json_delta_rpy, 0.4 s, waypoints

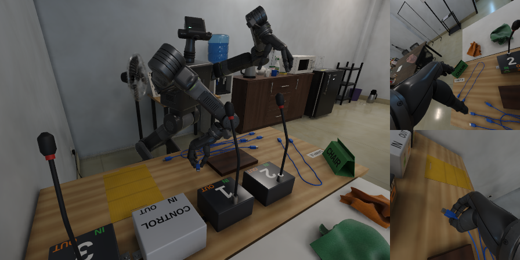R 357 -371 817, 0 -9 -100, -81 -58 5, 9, tips 15 34 124, 21 60 125, 4 57 125, -13 54 122, -28 56 109. L 504 -24 1174, 0 0 -100, -100 0 0, 96, tips 15 12 123, 21 -106 124, 4 -106 125, -13 -107 122, -28 -104 102. Base. Camera 737 -928 1269, -53 74 -40, 81 58 0

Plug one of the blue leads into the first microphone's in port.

{"right": {"position": {"x": 64.6, "y": -13.0, "z": -5.8}, "rotation": {"roll": -0.6, "pitch": 1.1, "yaw": 28.4}, "grip": 0.00, "thumb": {"thumb_x": 1.6, "thumb_y": 17.7, "thumb_z": -6.4}, "index": {"index_x": -0.8, "index_y": -10.6, "index_z": -3.9}, "middle": {"middle_x": 0.3, "middle_y": -4.6, "middle_z": -1.9}, "ring": {"ring_x": 0.1, "ring_y": -1.1, "ring_z": -0.4}, "little": {"little_x": -0.4, "little_y": 0.7, "little_z": 0.0}}, "left": {"position": {"x": -0.2, "y": -0.7, "z": 0.4}}, "base": {"forward": -0.1, "left": 0.0, "turn_left": 0.0}}
